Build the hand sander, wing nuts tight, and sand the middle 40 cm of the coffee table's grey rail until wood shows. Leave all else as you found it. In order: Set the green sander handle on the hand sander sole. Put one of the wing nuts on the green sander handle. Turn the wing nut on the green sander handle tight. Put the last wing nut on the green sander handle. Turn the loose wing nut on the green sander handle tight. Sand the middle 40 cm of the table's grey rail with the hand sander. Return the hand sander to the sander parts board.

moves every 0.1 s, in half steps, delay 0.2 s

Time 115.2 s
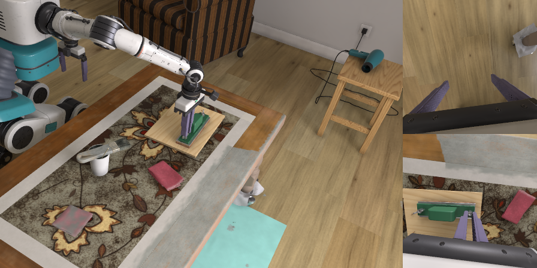C541 R515740527500600501470501405013e447643517 L371792678500600500588500452128e296731676

R499500498500384500500
R500504500500386500500
R503510501500402500500
R500512500498482501500
R500514500498570501500e509486513
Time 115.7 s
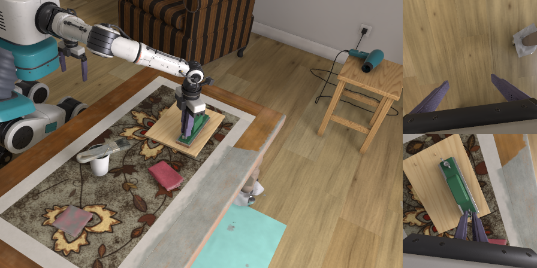C541 R515741527500600501568501427013e446648514 L371792678500600500588500452128e296731676

R500508500500610500500
R500504500500616500500
R500502500500616500497
R500502500500616500496
R500502500500616500509
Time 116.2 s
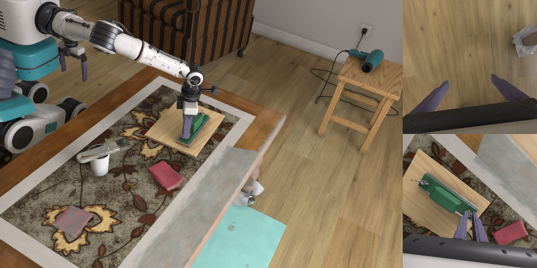C541 R515743527500600500484500401013e448644517 L371792678500600500588500452128e296731676

R500502500501614502500
R500502500501614502500
R500502500500616500500
R500502500500616500500
R501502502500616500500
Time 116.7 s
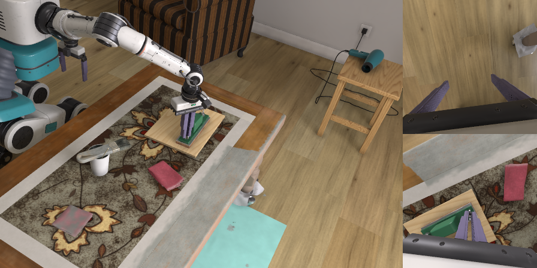C541 R515743527500600500404500471012e450640521 L371792678500600500588500452128e297731676

R501502502500616500500e512478526
R501502502500614500500
R501502502500614500500
R501502502500608500500
R501502502500566500500
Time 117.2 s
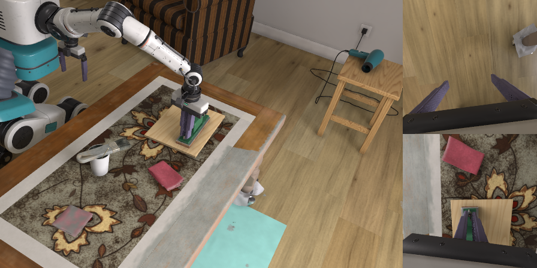C541 R515743527500600500431500573012e452634528 L371792678500600500588500452128e297731676

R501500502500522500500
hold
hold
R500494500502450499500
R500488500502400499500
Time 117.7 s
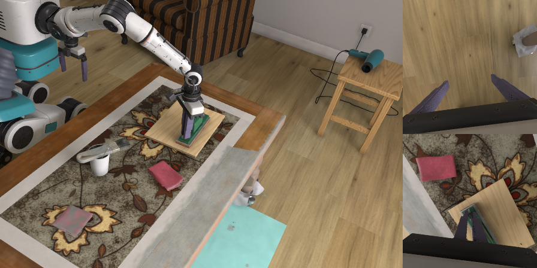C541 R515743527500600500456500590012e453633530 L371792678500600500588500452128e296731676

R499486498500386500500
R499490498500386500500e490512481
R502494499500384500500
R500498500499384498500
R500500500499384498500
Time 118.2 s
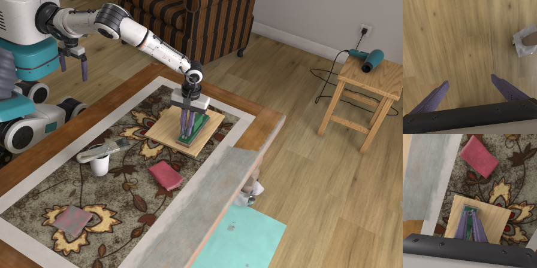C541 R515740527500600501400500507012e450636523 L371792678500600500588500452128e296731676

R500500500500386500500
R500502500500386500500
R500502500500384500500
R500500500500384500500
R500500500499386498500
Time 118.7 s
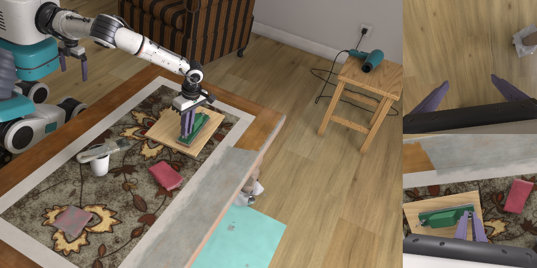C541 R515740527500600501449501414012e447642518 L371792678500600500588500452128e296731676

R499500498499386498500
R499500498498384501500
R500504500500384500500
R500508500500400500500
R500512500500484500500
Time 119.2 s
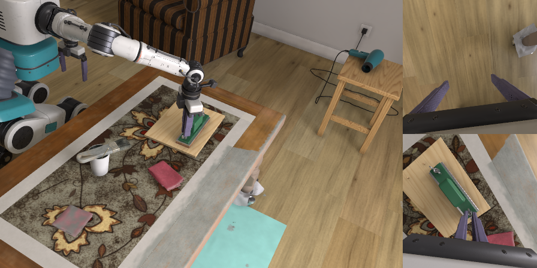C541 R515741527500600501555501416012e446648514 L371792678500600500588500452128e296731676

R501514502500572500500
R500510500500608500500e508480514
R500504500500614500500
R500502500498616501500
R500502500501616502500
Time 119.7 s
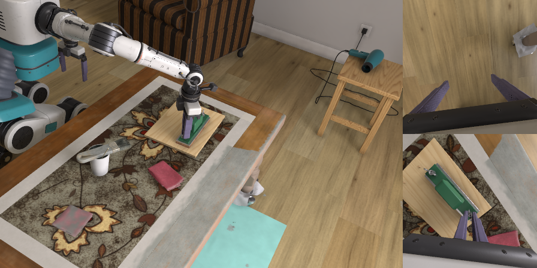C541 R515743527500600501506501400012e447645516 L371792678500600500588500452128e297731676

R500502500500616500500
R500502500500616500500
R500502500501616502500
R500502500501616502500
R500502500500616500500
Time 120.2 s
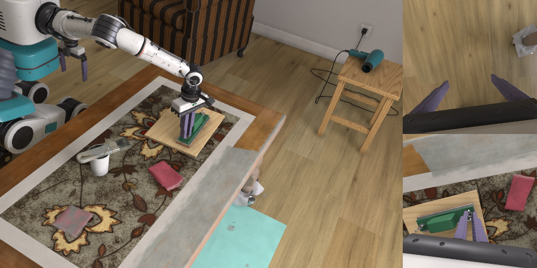C541 R515743527500600501413500451013e449641520 L371792678500600500588500452128e297731676

R500502500500616500500
R500502500500614500500
R500502500500614500500
R500502500501616502500e513480529
R500500500501600502500
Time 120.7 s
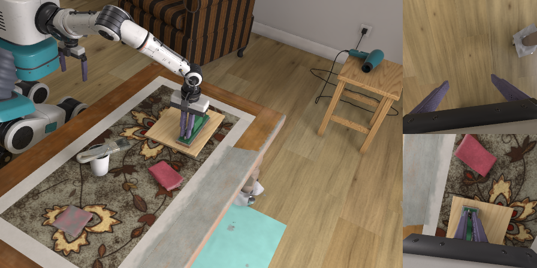C541 R515743527500600501417500556013e451636525 L371792678500600500588500452128e297731676

R500494500498516501500
R500488500499428498500
R502486499499392498500
R500490500500386500500
R500494500500384500500
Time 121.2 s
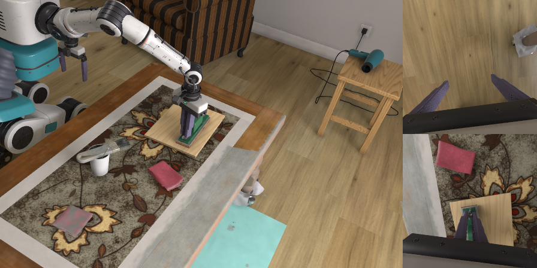C541 R515741527500600500413500550012e450635525 L371792678500600500588500452128e297731676

R500498500500384500500
R500502500500384500500
R500502500500384500500
R500500500499386498500
R500500500499386498500
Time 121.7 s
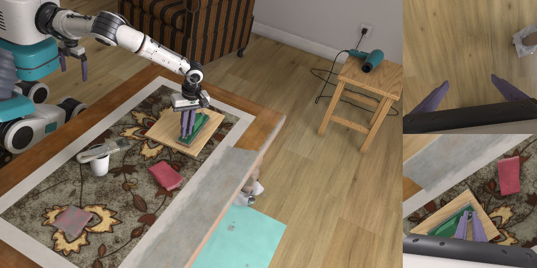C541 R515740527500600501417500444012e448641519 L371792678500600500588500452128e297731676

R500500500500384500500e495512491
R500500500498384501500
R499500498500386500500
R500500500500384500500
R500504500499384498500
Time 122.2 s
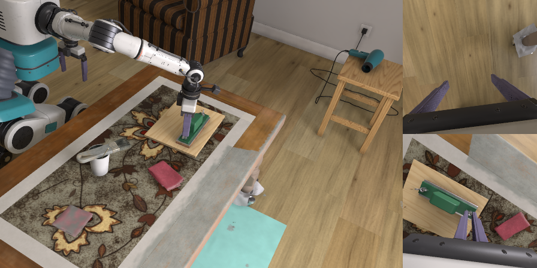C541 R515740527500600501513501401012e446645516 L371792678500600500588500452128e297731676

R500508500499394498500
R500506500500434500500
hold
hold
R500500500500500500500
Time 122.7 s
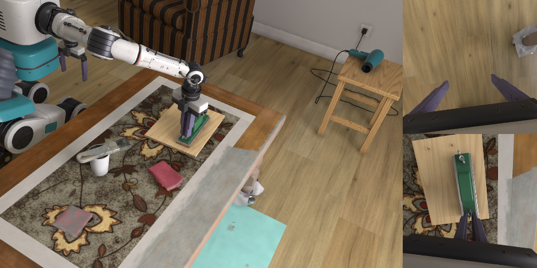C541 R515741527500600501577500436012e446649514 L371792678500600500588500452128e297731676

hold
hold
R500506500500550500500
R500512500500600500500
R500510500500614500500
R500504500500614500500
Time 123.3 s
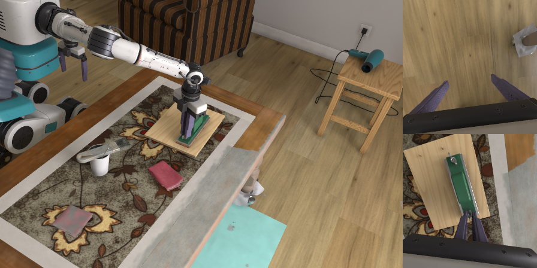C541 R515743527500600500548500412012e446648515 L371792678500600500588500452128e297731676

R500502500501616502500
R500502500501616502500
R500502500500616500500
R500502500500616500500
R500502500501616502500
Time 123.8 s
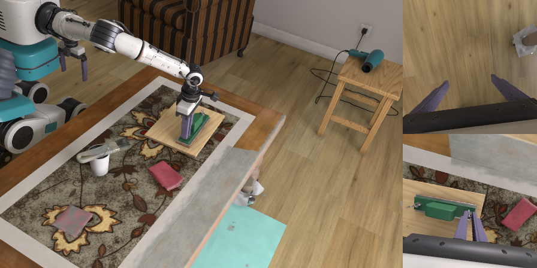C541 R515743527500600500443501418013e448643518 L371792678500600500588500452128e297731676

R500502500501616502500e511480521
R500502500500614500500
R500502500500614500500
R500502500500616500500
R500502500499616503500
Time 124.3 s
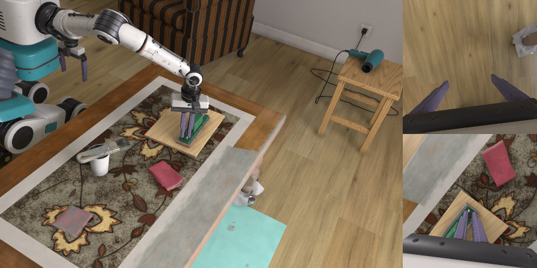C541 R515743527500600501401500515013e450638523 L371792678500600500588500452128e297731676

R500502500501616502500
R500500500500598500500
R500494500500516500500
R500488500500430500500
R502486499499392498500
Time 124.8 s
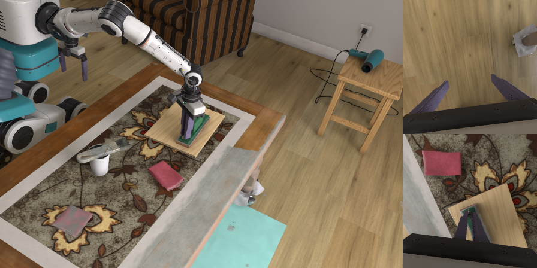C541 R515743527500600501441499580012e452635527 L371792678500600500588500452128e297731676

R500490500499384498500
R500494500500384500500e491512482
R500498500500384500500
R500500500500384500500
R500502500500386500500
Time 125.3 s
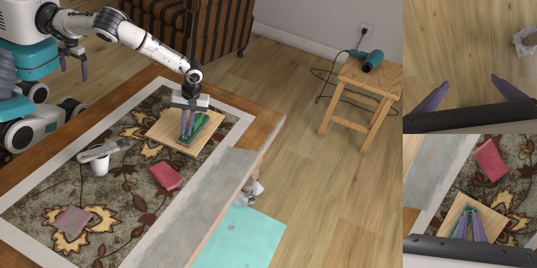C541 R515740527500600501401500485012e449638521 L371792678500600500588500452128e296731676

R500500500500386500500
R500500500500384500500
R499500498499384498500
R499500498499384498500
R500500500500386500500
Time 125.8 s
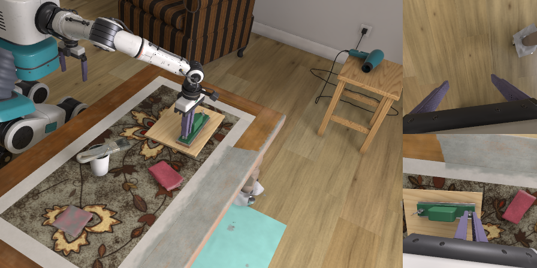C541 R515741527500600501470501405012e446644516 L371792678500600500588500452128e296731676

R501502502500386500500
R500504500499384498500
R500508500499400498500
R500512500500484500500
R500514500500572500500
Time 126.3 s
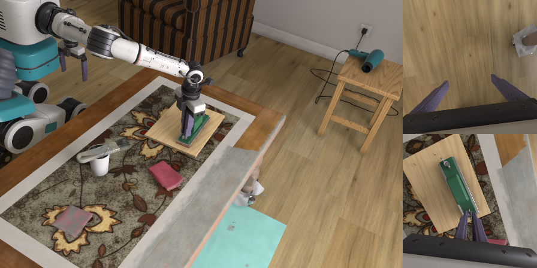C541 R515741527500600501568500427012e445649514 L371792678500600500588500452128e296731676

R500510500498608501500
R500504500499614503500
R500502500501616502500
R500502500500616500500e506478515
R500502500500616500500
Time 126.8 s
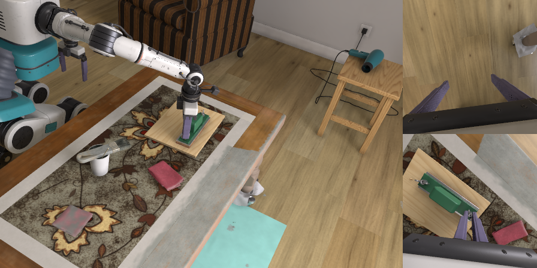C541 R515743527500600500484500401013e447646516 L371792678500600500588500452128e297731676

R500502500500616500500
R500502500500616500500
R500502500500616500500
R500502500500616500500
R500502500501614502500
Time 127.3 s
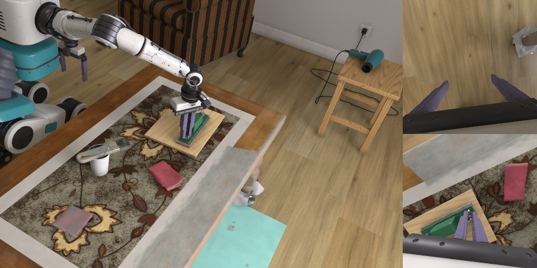C541 R515743527500600500404500471013e449641520 L371792678500600500588500452128e297731676

R500502500501614502500
R500502500500616500500
R500502500500616500500
R500502500500608500500e512480527
R500502500498566501500
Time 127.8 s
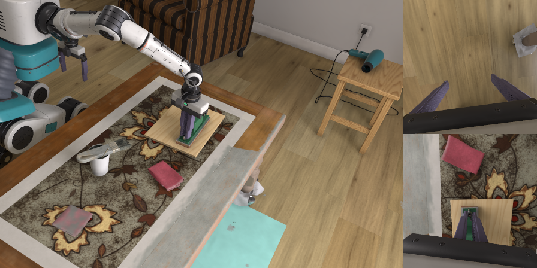C541 R515743527500600501432500573013e451636525 L371792678500600500588500452128e297731676

R500500500498522501500
hold
hold
R500494500500450500500
R500488500500400500500
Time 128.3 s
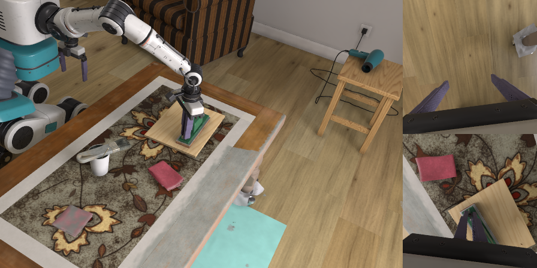C541 R515743527500600500456500590012e453634528 L371792678500600500588500452128e297731676

R500486500502386499500
R500490500500384500500
R500494500500384500500
R500500500500386500500
R502500499500386500500
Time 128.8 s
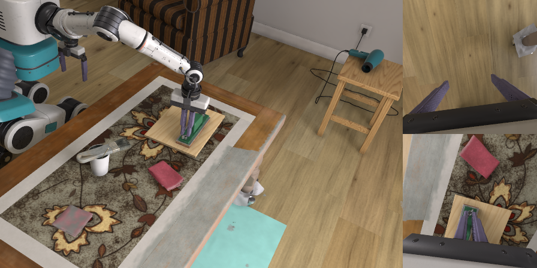C541 R515740527500600501400500507012e449638521 L371792678500600500588500452128e297731676

R500500500500384500500
R500500500500384500500
R500500500500384500500
R499500498499386498500
R500500500499386498500e495510491
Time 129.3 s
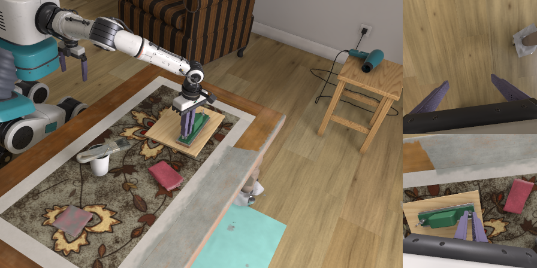C541 R515741527500600501450500414012e447644517 L371792678500600500588500452128e297731676

R500500500500384500500
R500502500500384500500
R500506500500384500500
R500508500500402500500
R500512500500484500500
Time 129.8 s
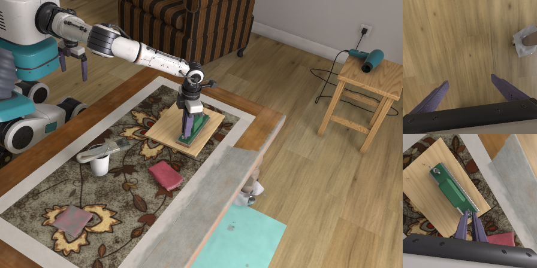C541 R515741527500600501555501417012e446648514 L371792678500600500588500452128e296731676

R500514500500570500500
R500510500500608500500
R500502500498616501500
R500502500500616500500
R500502500500616500500
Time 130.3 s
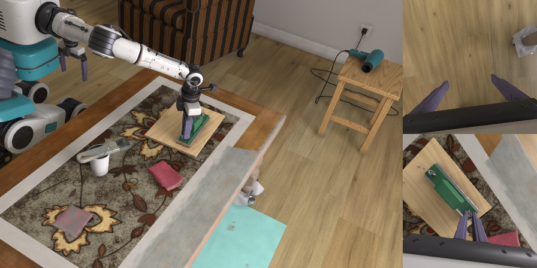C541 R515743527500600500506500400012e447647515 L371792678500600500588500452128e296731676

R500502500501616502500
R500502500501616502500
R500502500500616500500
R500502500500616500500
R500502500500616500500e510476522
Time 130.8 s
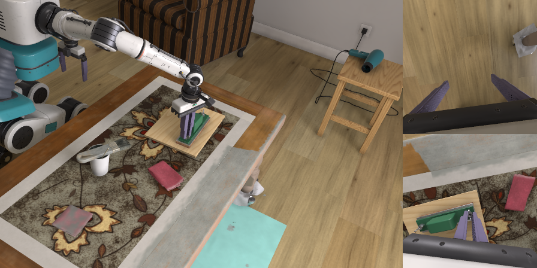C541 R515743527500600500413500451013e448642519 L371792678500600500588500452128e297731676

R500502500501614502500
R500502500501614502500
R500500500500600500500
R500494500500518500500
R500488500500428500500
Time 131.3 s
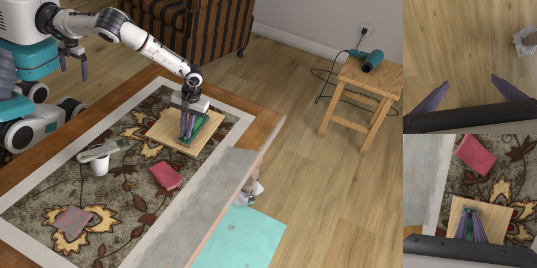C541 R515743527500600501415500552013e451637524 L371792678500600500588500452128e297731676

R502486499499390498500
R500490500499386498500
R500494500500386500500
R500498500500384500500
R500500500500384500500
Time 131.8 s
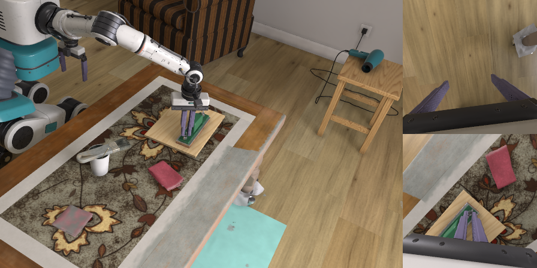C541 R515741527500600501407500464012e448641519 L371792678500600500588500452128e297731676

R500500500500384500500
R500500500499384498500
R500500500499386498500
R500500500500386500500
R500502500500384500500
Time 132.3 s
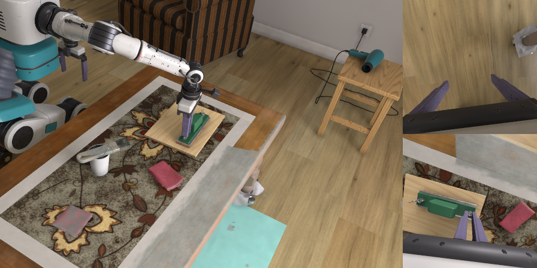C541 R515741527500600501491501400012e446646515 L371792678500600500588500452128e296731676

R500500500499384498500
R500500500499384498500
R500504500500384500500
R500510500500394500500
R500514500500434500500
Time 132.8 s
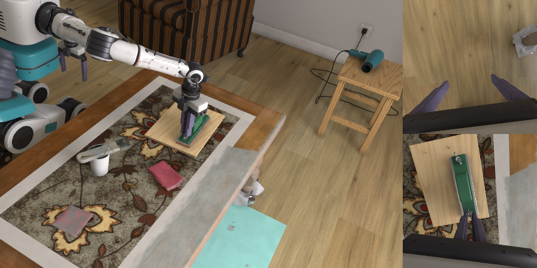C541 R515741527500600501586500448012e445651513 L371792678500600500588500452128e296731676

R500514500
hold
R500502500
R500502500499500498500
hold
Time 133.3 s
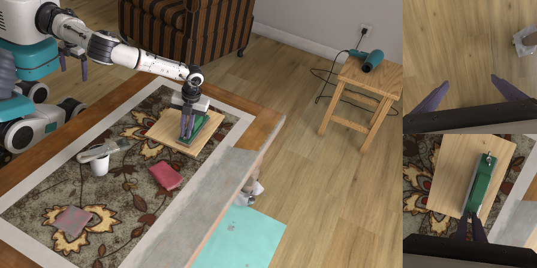C541 R515743527500600501597500475012e445652513 L371792678500600500588500452128e296731676

hold
R500500500501544502488
R500500500501590502500
R500502500500604500500
R500502500500604500500
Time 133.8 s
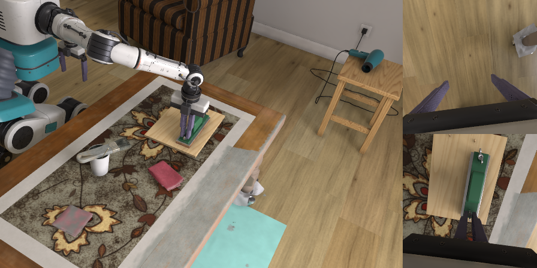C541 R515743527500600501583501445012e446651513 L371792678500600500588500452128e297731676

R500500500500604500500
R500502500501604502500
R500506500501604502500e509484513
R500510500501604502500
R500516500501604502500
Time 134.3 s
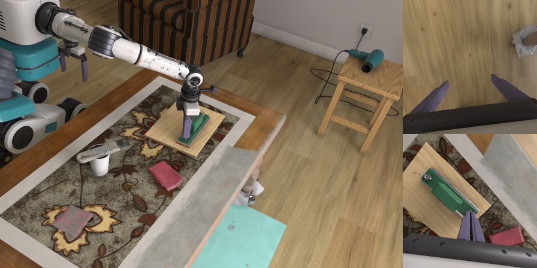C541 R515743527500600501498501400003e447647515 L371792678500600500588500452128e297731676

R500520500499604503500
R500524500499602503500
R498526501501592502500
R499526503501556502500
R501526502501518502500
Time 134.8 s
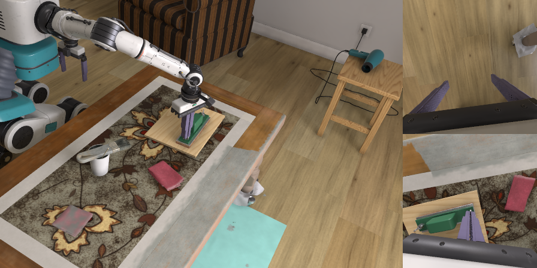C541 R515744527501600500416501445003e449643519 L371792678500600500588500452128e296731676

hold
hold
R499534503500524500500
R499540503500552500500
R499542503501574502500
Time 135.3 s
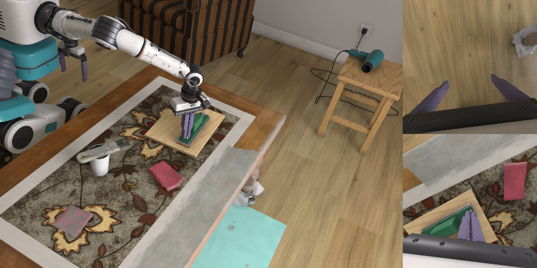C541 R515744527501600500408501460003e449643519 L371792678500600500588500452128e296731676

R499542503501590502500
R499542503501598502500
R499542503501594502500
R499542503501560502500
hold
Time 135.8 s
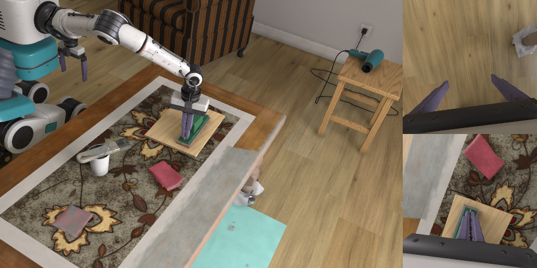C541 R515744527500600500408500538003e451639523 L371792678500600500588499452128e296731676

R499542503501506502500
hold
R499538503
R499522503500498500500
R501508502500492500523
R501504502
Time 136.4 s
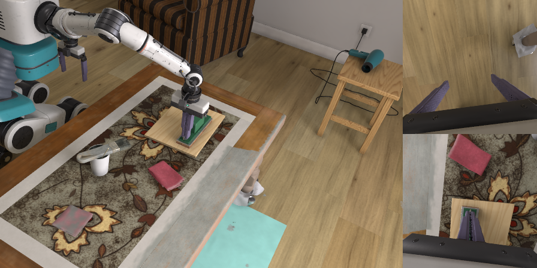C541 R516744527500600500411500546003e451639523 L371792678500600500588500452128e296731676

hold
hold
R501500502
R501482502
R501460502500496500540
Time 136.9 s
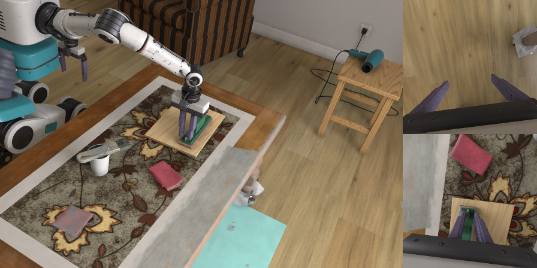C541 R516744527500600500410500544026e450639523 L371792678500600500588500452128e297731676

R507444512495488498540
R513442529489476497540
R522462545478452494527e507470530
R530484556469430489500
R533494562464422488500
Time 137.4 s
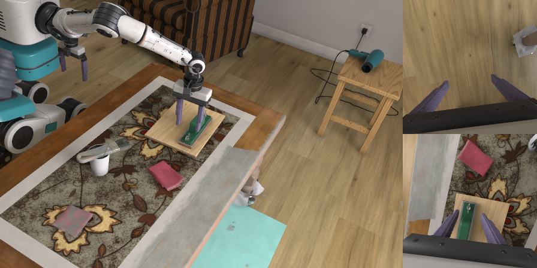C541 R518731531503600494405505530067e449632526 L371792678500600500588500452128e297731676

R534492563464420488500
R535492565464420488500
R536494567466420487500
R535492565467424489500
R531492561468432488500
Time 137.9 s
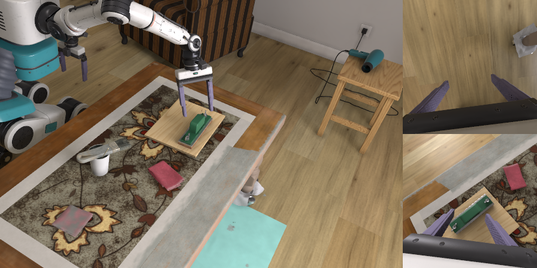C541 R527729549528591471413512452094e454627536 L371792678500600500588500452128e297731676

R526494552474442489500
R520494541480454493500e505494518
R513496525491474496500e502494512
hold
R502500499500500500500
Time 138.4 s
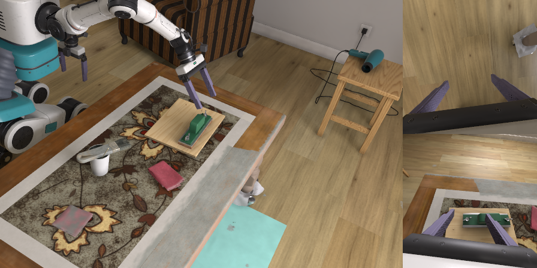C541 R534727563553580472453500412094e456626542 L371792678500600500588500452128e297731676

hold
B500500501
B498500511
B492500527
R499500503 B487500544
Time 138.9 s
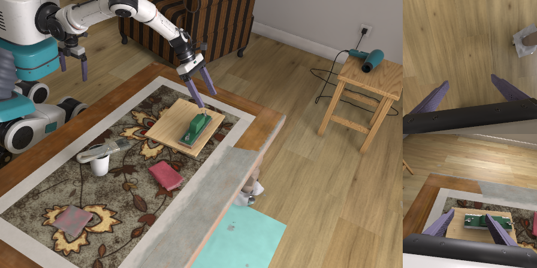C541 R535727564553580473454500411094e457626543 L371792678500600500588500452128e295731675

B484499555
R499500503 L498500501 B483499558
B484499553
B487499541
B493500524
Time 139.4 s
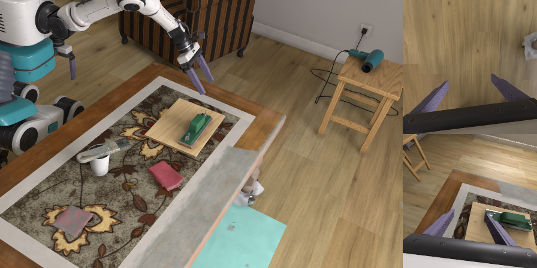C541 R533727594557580483471500404094e461626560 L351792676500600500595500470128e276731657

R501500497 L502500499 B497500504
R501500497 L503502501 B496500483
B491500464
R500500496 L502500499 B485501451
L502498499 B482501444
